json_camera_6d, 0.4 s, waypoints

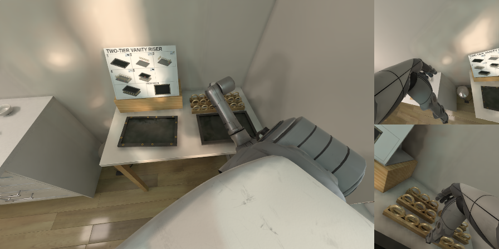R 161 -182 898, -1 49 87, -10 -87 49, 94, tips 10 -4 134, 25 105 136, 6 107 135, -11 107 131. L -479 -311 132, 0 61 79, 61 63 -48, 104, tips 9 10 133, 25 -112 135, 7 -113 135, -11 -113 131. Base. Head -38 52. Camera 1622, 0 -61 -79
{"right": {"position": [0.161, -0.182, 0.898], "rotation": [-0.995, 0.081, -0.060, -0.100, -0.866, 0.490], "gripper": 0.094, "thumb": [0.010, -0.004, 0.134], "index": [0.025, 0.105, 0.136], "middle": [0.006, 0.107, 0.135], "ring": [-0.011, 0.107, 0.131]}, "left": {"position": [-0.479, -0.311, 0.132], "rotation": [0.791, -0.484, 0.374, 0.612, 0.627, -0.482], "gripper": 0.104, "thumb": [0.009, 0.010, 0.133], "index": [0.025, -0.112, 0.135], "middle": [0.007, -0.113, 0.135], "ring": [-0.011, -0.113, 0.131]}, "base": [0.000, 0.000, 0.000], "head": [-0.657, 0.915]}

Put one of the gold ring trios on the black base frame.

{"right": {"position": [0.154, -0.154, 0.934], "rotation": [-0.995, 0.080, -0.060, -0.099, -0.867, 0.488], "gripper": 0.063, "thumb": [0.013, 0.012, 0.134], "index": [0.025, 0.089, 0.136], "middle": [0.006, 0.089, 0.135], "ring": [-0.011, 0.090, 0.131]}, "left": {"position": [-0.479, -0.311, 0.132], "rotation": [0.791, -0.484, 0.373, 0.612, 0.628, -0.481], "gripper": 0.104, "thumb": [0.009, 0.010, 0.133], "index": [0.025, -0.112, 0.135], "middle": [0.006, -0.113, 0.135], "ring": [-0.011, -0.113, 0.131]}, "base": [0.000, 0.000, 0.000], "head": [-0.657, 0.914]}
